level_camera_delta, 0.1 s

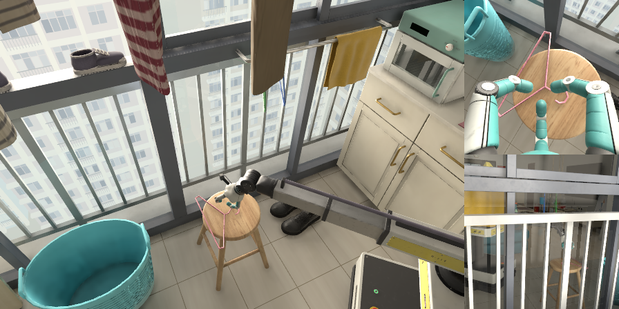R -43 1195 868, -47 85 23, 83 34 45, 32, tips 0 -24 133, 21 12 132, -21 11 132. Camera 1768, 0 72 70, 100 0 0

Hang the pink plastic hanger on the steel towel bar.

R500527500500500501501t500500500i501501500m500500500
